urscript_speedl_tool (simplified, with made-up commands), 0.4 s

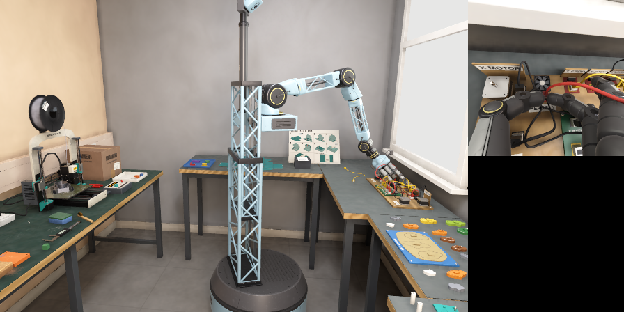R 1032 579 1988, 64 73 -23, -22 -10 -97, 3, tips 0 -15 159, 30 94 177, 0 12 161, -30 94 177. Base. Camera 635, 0 21 98, 100 0 0

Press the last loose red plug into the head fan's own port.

speedl(in_tool([-0.001, -0.002, 0.000, 0.00, 0.00, 0.00]), a=5)
rq_move(254)
set_thumb([0.000, 0.000, 0.000])
set_index([0.000, 0.000, 0.000])
set_middle([0.000, 0.000, 0.000])
set_ring([0.000, 0.000, 0.000])
set_base([0.000, 0.000, 0.000])
